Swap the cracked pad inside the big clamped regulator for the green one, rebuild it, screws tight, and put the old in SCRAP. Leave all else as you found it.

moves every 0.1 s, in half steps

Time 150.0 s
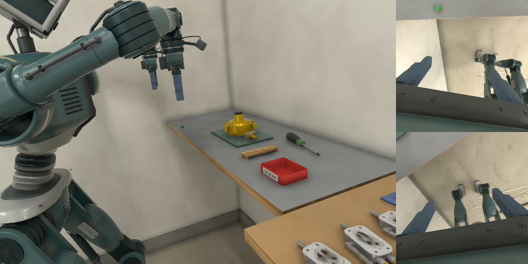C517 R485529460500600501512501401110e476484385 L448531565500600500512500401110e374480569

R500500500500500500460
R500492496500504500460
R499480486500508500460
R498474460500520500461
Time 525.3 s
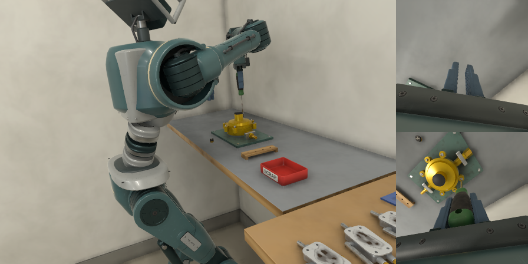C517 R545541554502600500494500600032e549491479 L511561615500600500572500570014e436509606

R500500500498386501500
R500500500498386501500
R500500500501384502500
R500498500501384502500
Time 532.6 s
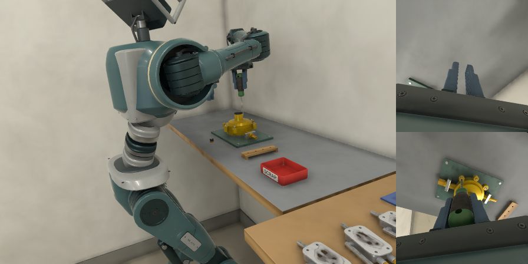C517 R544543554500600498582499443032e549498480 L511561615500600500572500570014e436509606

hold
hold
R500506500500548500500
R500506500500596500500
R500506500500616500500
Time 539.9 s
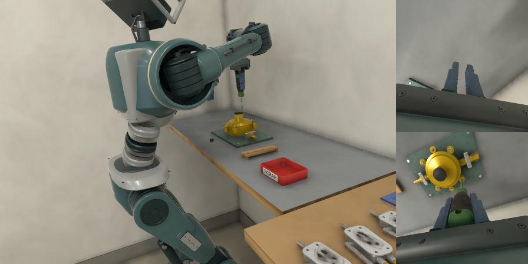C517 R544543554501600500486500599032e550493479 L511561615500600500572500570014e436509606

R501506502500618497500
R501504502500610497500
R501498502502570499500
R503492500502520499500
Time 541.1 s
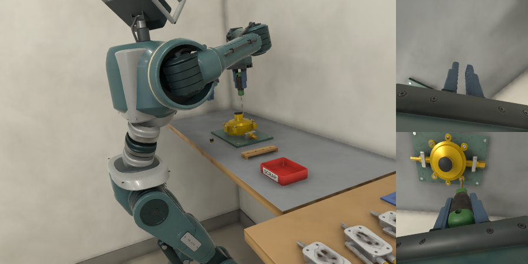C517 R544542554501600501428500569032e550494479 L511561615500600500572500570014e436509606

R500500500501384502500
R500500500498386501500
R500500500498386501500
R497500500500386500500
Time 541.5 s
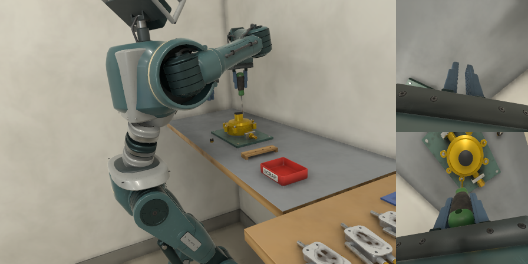C517 R544542554499600501400499491032e550496479 L511561615500600500572500570014e436509606

R499500498500386500500
R500500500498384501500
R500500500500384503500
R500498500501384502500
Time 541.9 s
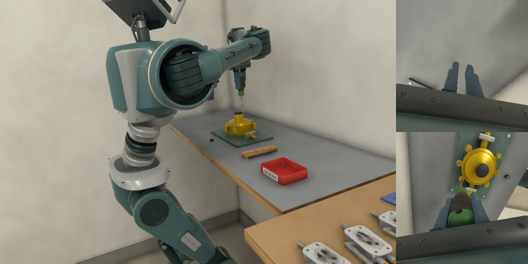C517 R544542554498600500443499418032e550497480 L511561615500600500572500570014e436509606

R502498499500386500500
R499500498500386500500
R497500500498386501500
R500500500498386501500
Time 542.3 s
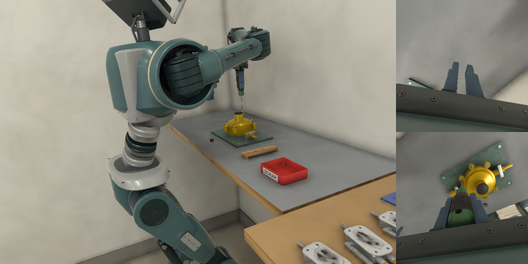C517 R544542554499600499513499401032e550497480 L511561615500600500572500570014e436509606

R500500500500386500500
R502500499500394500500
R502506499500432500500
R500514500
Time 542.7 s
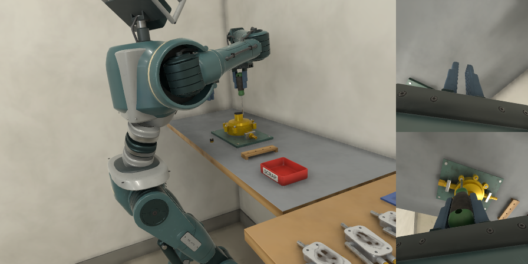C517 R544542554500600498580499439032e549498480 L511561615500600500572500570014e436509606

R500512500500496500500
hold
hold
R501506502500550500500
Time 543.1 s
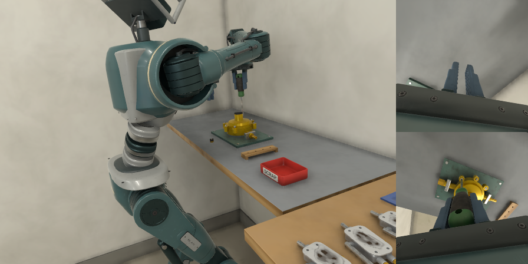C517 R544543554500600499583499444032e550499480 L511561615500600500572500570014e436509606

R501506502500598500500
R500506500500618500500
R500506500500618500500
R500506500500620500500
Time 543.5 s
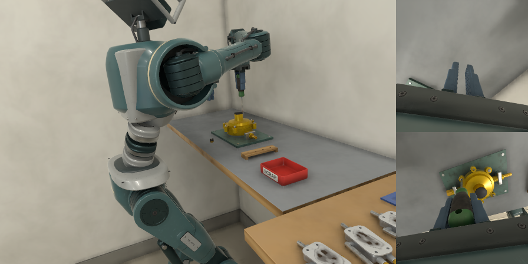C517 R544543554499600499519499402032e550498480 L511561615500600500572500570014e436510606

R498506501500620500500
R498506501499618498500
R498506501500618500500
R500506500500620500500
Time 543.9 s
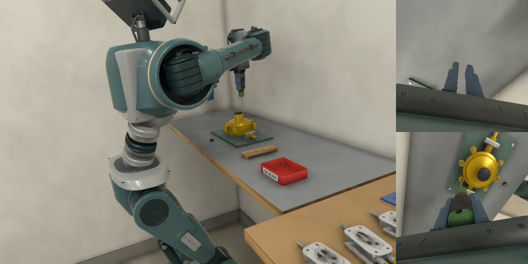C517 R544543554499600500446499416032e550497479 L511561615500600500572500570014e436509606

R501506502500620500500
R500506503500618500500
R498506501502618499500
R498506501502618499500
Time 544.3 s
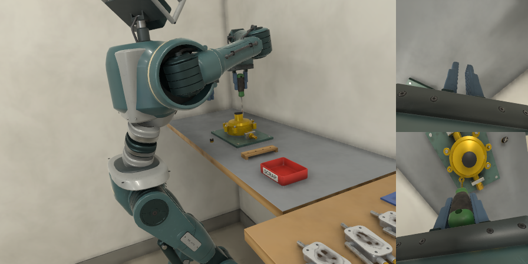C517 R544543554500600501400500498032e550496479 L511561615500600500572500570014e436509606

R501506502502620499500
R501506502502622499500e501502502
R501506502502618499500
R501506502502592499500
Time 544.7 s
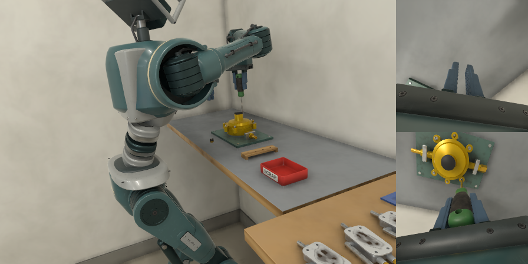C517 R544543554501600501432500573032e550495479 L511561615500600500572500570014e436509606

R501506502500564500500
R501506502500550500500
R501506502502548499500
R501506502502546499500
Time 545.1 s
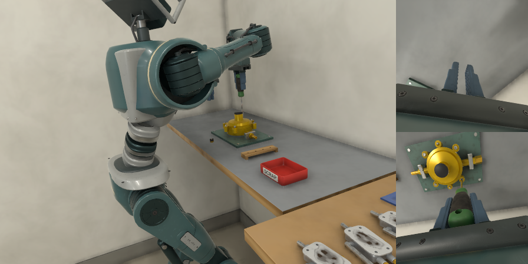C517 R544543554501600500459500591032e550495479 L511561615500600500572500570014e436509606

R501506502500546500500
R500500500500492500500
R500500500
hold
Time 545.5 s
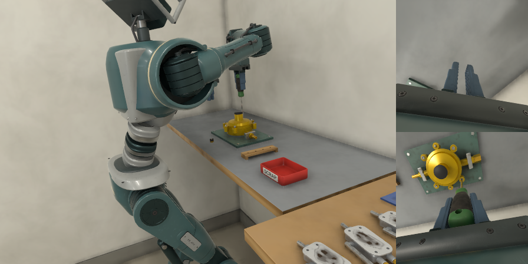C517 R544543554501600500465500594032e550495479 L511561615500600500572500570014e436509606

hold
hold
R500490500
R500478500
R500468500500498500500
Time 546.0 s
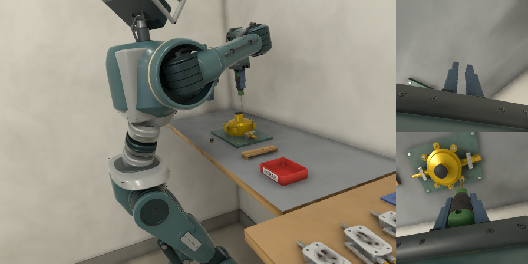C517 R544541554501600500465500594032e550494479 L511561615500600500572500570014e436509606

R499464498500492500500
R496460495500462500500
R494458489500428500500
R492464483500406500500
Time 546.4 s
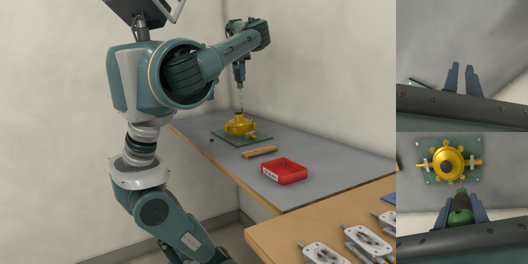C517 R544532553501600501440500580032e549490478 L511561615500600500572500570014e436509606

R492474481498398501500
R493480478498394501500
R491484476498394501500
R489486473500394500500
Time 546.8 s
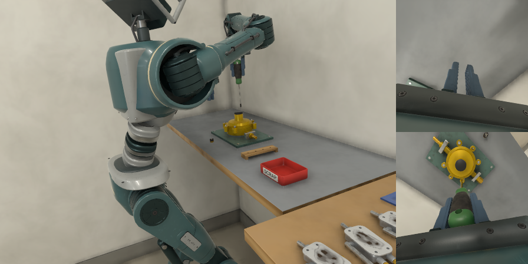C517 R542527548500600501401500515032e552489475 L511561615500600500572500570014e436509606

R488490471500394500500e516490475
R489492470498396501500e515488473
R488494469498396501500e514496479
R486498470498394501500e513490474
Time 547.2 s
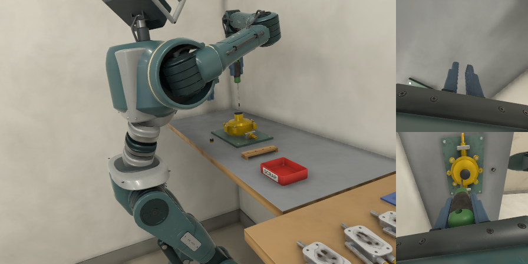C517 R539526542500600501420500440032e555487469 L511561615500600500572500570014e436509606

R488500469498394501500e513490474
R488502469498394501500e514502479
R488506469498394501500e511496476
R489508470498396501500e511496476
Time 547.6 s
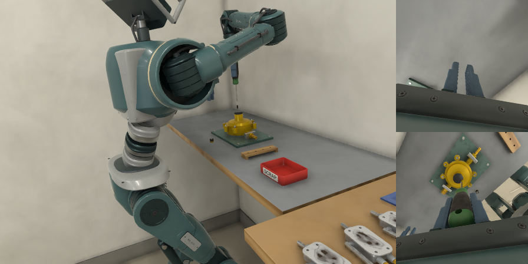C517 R537526535499600500486500401032e558486464 L511561615500600500572500570014e436509606

R488508469498394501500e514508482
R489512470498394501500e513514484
R490514475498396501500e509500483
R491516479498396501500e509504485
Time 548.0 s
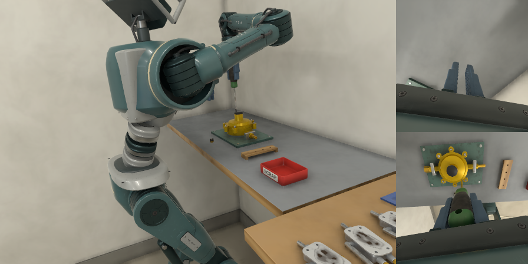C517 R534529529499600499561500421032e561487460 L511561615500600500572500570014e436509606

R492518481500396500500e510516490
R492526481500396500500e513526490
R494530482498404501500
R496530488498434501500
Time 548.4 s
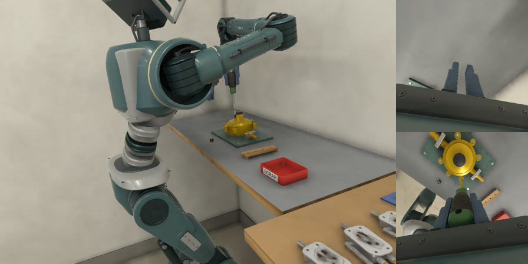C517 R532534524500600499599500484032e563492458 L511561615500600500572500570014e436509606

R499526496500466500500
R500514500
R499504498
R499500498500500500500
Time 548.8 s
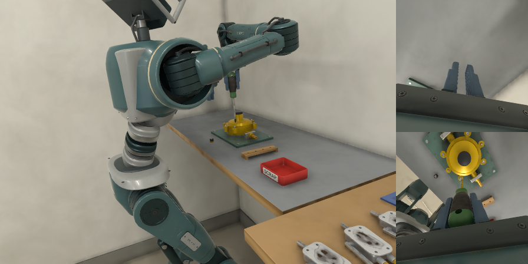C517 R532538524501600499600499499032e564494457 L511561615500600500572500570014e436509606

R500500500
hold
R498506501
R496512501
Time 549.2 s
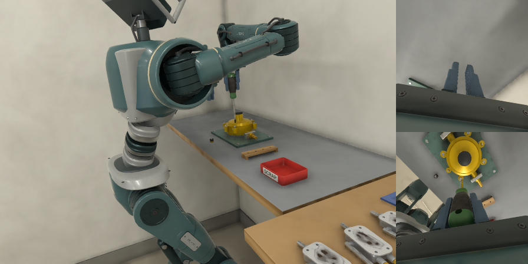C517 R532539524500600499600500499032e564495457 L511561615500600500572500570014e436509606

R494516499
R496516501
R497516500
R500514500
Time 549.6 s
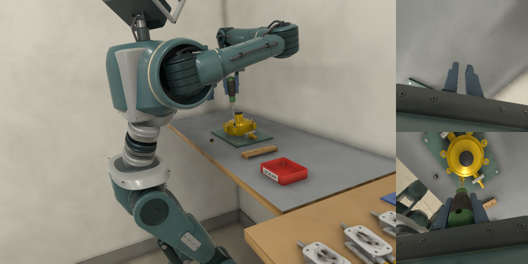C517 R531542524501600499600499499032e564497458 L511561615500600500572500570014e436509606

R500508500
hold
hold
R500506500500550500500
R500508500500600500500
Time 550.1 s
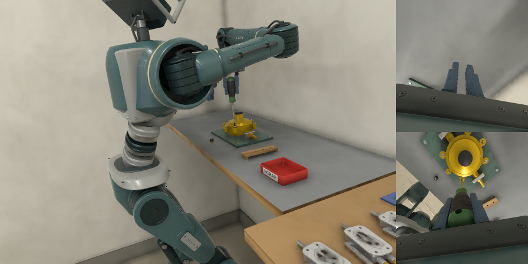C517 R531542524501600499599499485032e564496458 L511561615500600500572500570014e436509606

R500508500500620500500
R500506500500620500500e499484493
R500508500500622500500
R500508500500622500500
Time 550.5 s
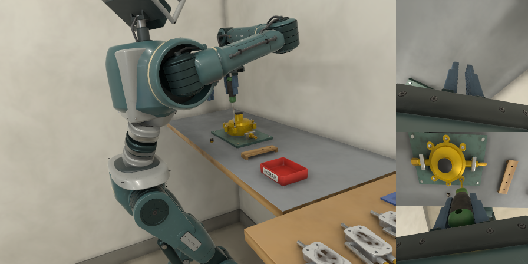C517 R531542524499600499551499414032e564493457 L511561615500600500572500570014e436509606

R500508500500620500500
R500508500500620500500
R499508498502622499500e497478492
R499508498502622499500e495474491
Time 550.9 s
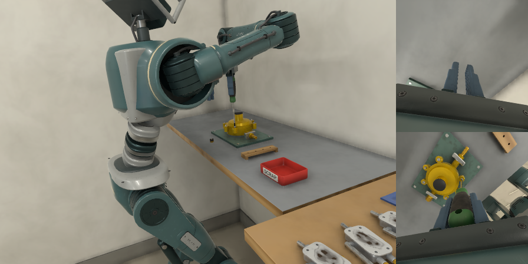C517 R531542524499600500465500406032e563489456 L511561615500600500572500570014e436509606

R500508500501622502500
R501508502501622502500
R498508501501622502500
R498506501500622500500
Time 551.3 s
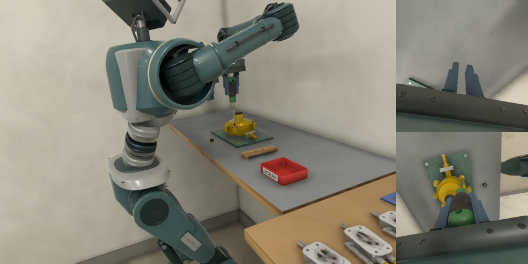C517 R531542524499600501409500459032e562484454 L511561615500600500572500570014e436509606

R498506501500620500500e489472499
R500506500503622500500
R500506500503622500500
R501506502501622502500
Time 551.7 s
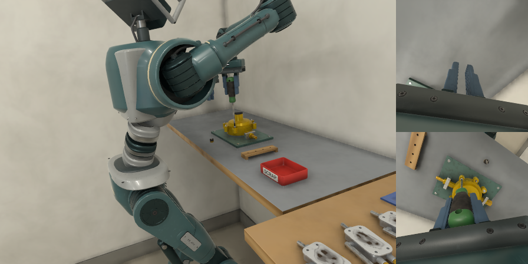C517 R531542524501600501417500555032e559478454 L511561615500600500572500570014e436509606

R500506503500622500500
R498506501502622499500e478464505
R500506500502620499500
R500506500502612499500
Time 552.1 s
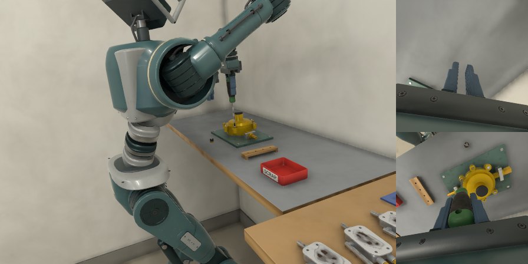C517 R531542524502600500491500600032e555471454 L511561615500600500572500570014e436509606

R501498502500572500500
R501492502500520500500
R501490502500458500500
R500494500500410500500
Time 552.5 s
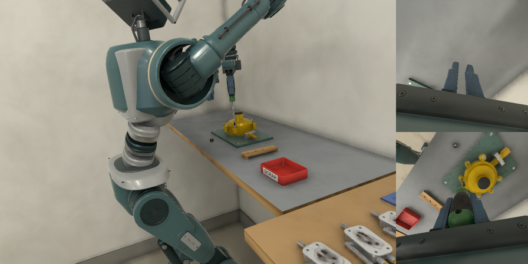C517 R531541524502600500508500600032e554469454 L511561615500600500572500570014e436509606

R500500500500390500500
R500502500500388500500
R500500500498386501500
R500500500498386501500e514526499
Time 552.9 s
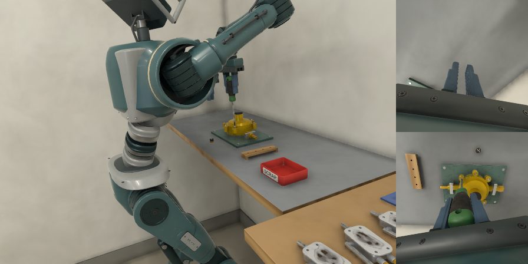C517 R531541524501600501432500573032e559476454 L511561615500600500572500570014e436509606

R500500500500386500500
R498500501500386500500
R499500498498386501500
R500500500498386501500
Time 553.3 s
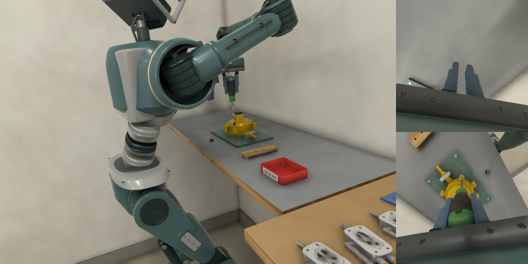C517 R531541524500600501400500496032e561482454 L511561615500600500572500570014e436509606

R500500500500386500500
R500500500498386501500e505520503
R500500500498386501500
R498498501498386501500
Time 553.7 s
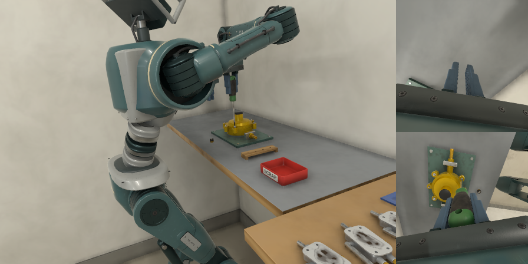C517 R531541524499600500437499423032e563487455 L511561615500600500572500570014e436509606

R499500498500384500500
R499500498500386500500
R499500498498386501500
R500500500498386501500e501512507
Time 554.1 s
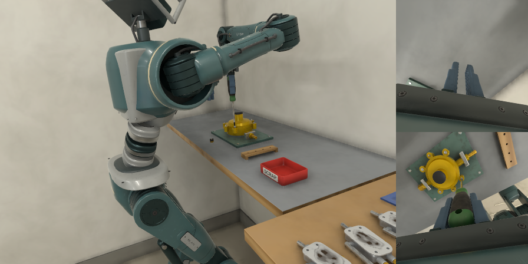C517 R531541524499600499517499402032e564492456 L511561615500600500572500570014e436509606

R500500500498384501500
R500500500500384500500
R500500500500386500500
R500500500498394501500
